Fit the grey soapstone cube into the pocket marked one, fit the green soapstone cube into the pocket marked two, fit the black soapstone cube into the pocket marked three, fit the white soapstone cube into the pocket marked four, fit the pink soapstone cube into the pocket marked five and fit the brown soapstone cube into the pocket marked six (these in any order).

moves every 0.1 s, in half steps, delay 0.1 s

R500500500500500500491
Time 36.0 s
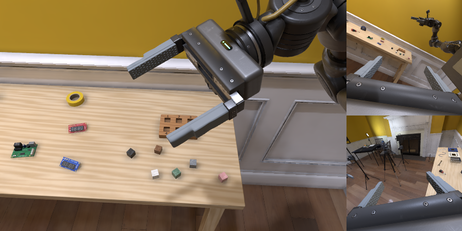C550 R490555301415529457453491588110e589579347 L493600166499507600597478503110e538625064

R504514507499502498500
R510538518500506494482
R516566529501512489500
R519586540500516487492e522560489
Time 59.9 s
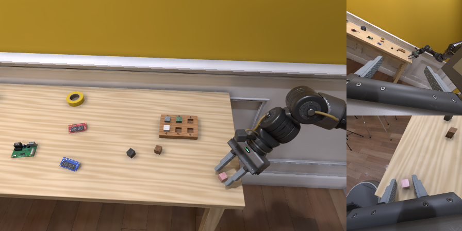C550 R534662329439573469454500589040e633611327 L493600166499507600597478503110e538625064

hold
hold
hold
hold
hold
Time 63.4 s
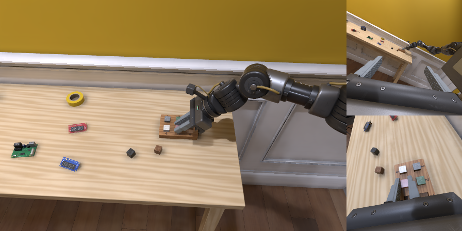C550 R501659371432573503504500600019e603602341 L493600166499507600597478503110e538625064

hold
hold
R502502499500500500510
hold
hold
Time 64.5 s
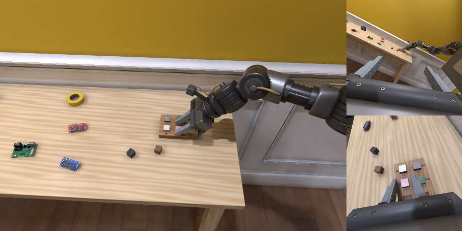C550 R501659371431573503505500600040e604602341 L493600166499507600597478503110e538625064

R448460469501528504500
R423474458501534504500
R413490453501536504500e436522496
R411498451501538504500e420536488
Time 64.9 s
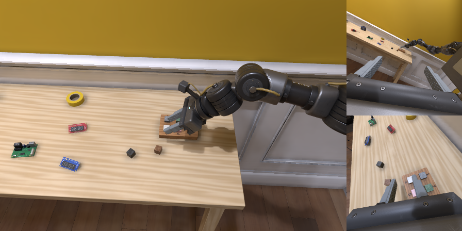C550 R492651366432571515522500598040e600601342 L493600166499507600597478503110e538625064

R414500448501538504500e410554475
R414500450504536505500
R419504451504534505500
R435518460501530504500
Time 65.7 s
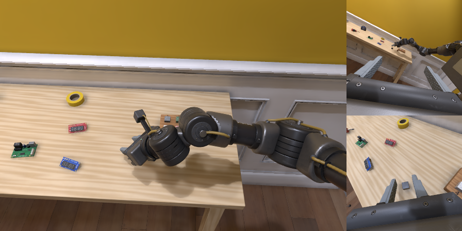C550 R464655351442568545561500579040e570619330 L493600166499507600597478503110e538625064

hold
hold
R500514500
R500528500
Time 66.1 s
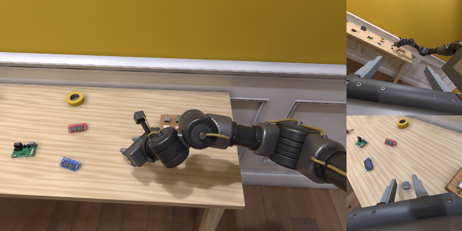C550 R464655351442568545561500579040e570619330 L493600166499507600597478503110e538625064

R499534498
R499528498
R500516500
hold
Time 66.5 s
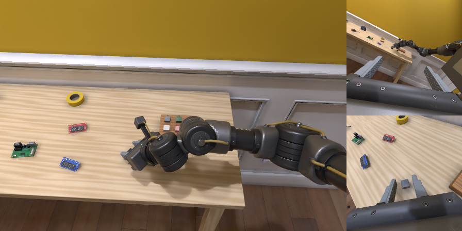C550 R464661350442568545561500579040e571621329 L493600166499507600597478503110e538625064

hold
R500498500500500500460
hold
hold
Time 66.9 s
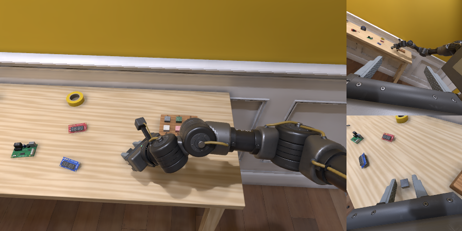C550 R464661351442568545561500579035e571621329 L493600166499507600597478503110e538625064

hold
hold
hold
R499472498500496500500
R503444501500492500500
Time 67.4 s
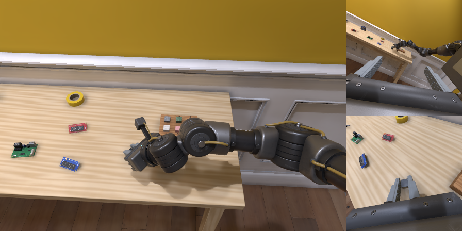C550 R464661351442568545561500579019e571621329 L493600166499507600597478503110e538625064

R521428514500484500500e516468524
R545436528500476500500e548454539
R572460546500472500500e585440548
R588484558499472498500e606432548
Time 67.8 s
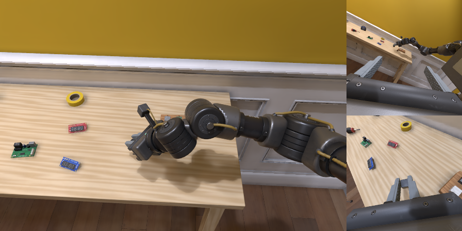C550 R468649353437567539553500585019e575615334 L493600166499507600597478503110e538625064

R591498561499470498500e608434536
R591498559500470500500e602450522
R591498559500470500500e590472506
R593498560500472500500
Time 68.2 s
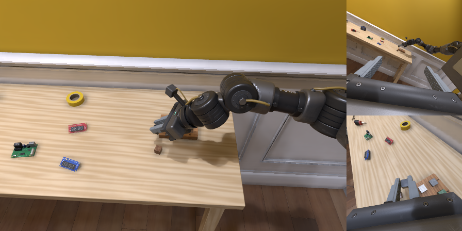C550 R486647365431568525534500594019e596603342 L493600166499507600597478503110e538625064

R594500562500472500500
R593506560500472500500
R577522549500474500500 L500500500
R553538533500480500500
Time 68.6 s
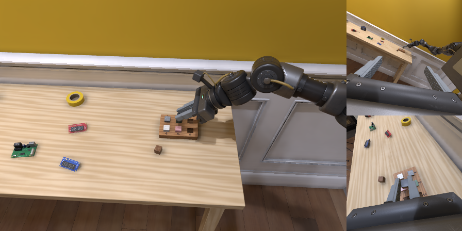C550 R504647376427568511515500599019e610600341 L493600166499507600597478503110e538625064

R527542519500488500500
R511536507502494499500
R502522499
hold
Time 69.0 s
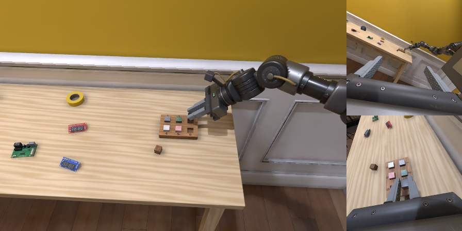C550 R512654381426567503504500600019e611600341 L493600166499507600597478503110e538625064

hold
hold
R500502500
R500506500
R500508500
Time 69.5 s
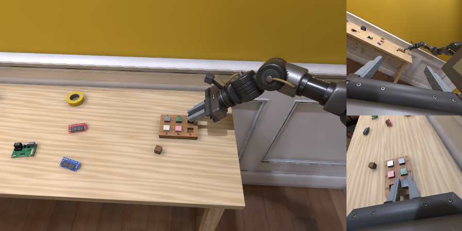C550 R512656381426568504504499600019e612600340 L493600166499507600597478503110e538625064

R502508499
R500508500
R500510500
R500510500
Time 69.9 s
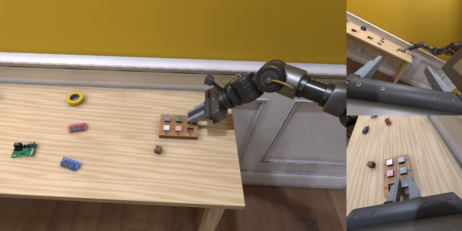C550 R512658381426568504504500600019e611601340 L493600166499507600597478503110e538625064

R500510500
hold
hold
hold
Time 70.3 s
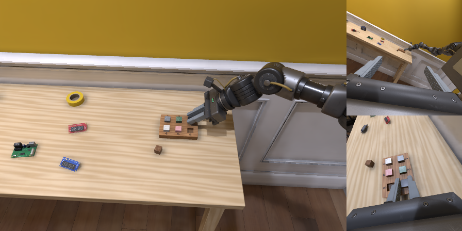C550 R512659381426567504504499600019e611602340 L493600166499507600597478503110e538625064

R502502499499500498510
hold
hold
hold
R500498500
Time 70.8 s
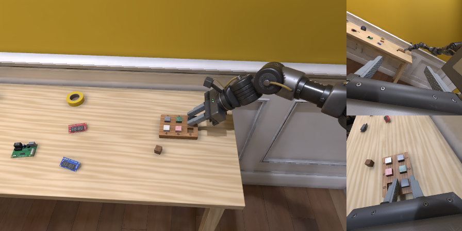C550 R512659381427568503504500600029e611602340 L493600166499507600597478503110e538625064

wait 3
R497476499500502500511
R492454494500506500500
R471450469500512500500
R448464443500518500500
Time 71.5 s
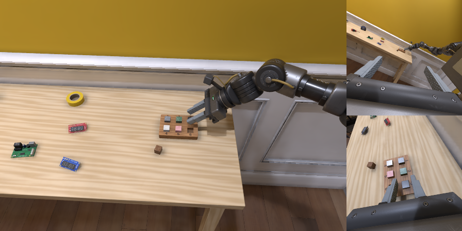C550 R511655381427568505506500600040e612600340 L493600166499507600597478503110e538625064

R428480427499520498500
R422494420499522498500
R421502418499522498500e448516502
R426506421500522500500
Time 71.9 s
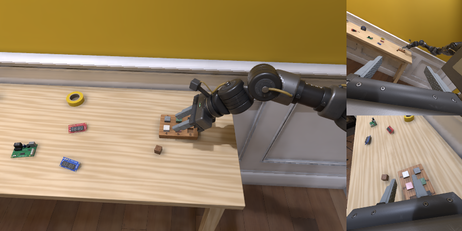C550 R498650367429569514520500598040e607602340 L493600166499507600597478503110e538625064

R442516437500518500500
R461526456500514500500
R480522477
R493510492498502501500
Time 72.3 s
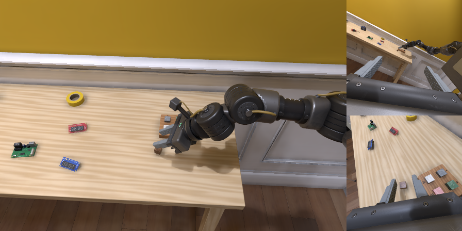C550 R486654355432569524533499594040e597607340 L493600166499507600597478503110e538625064

hold
hold
hold
R497514499500494500500 L500500500
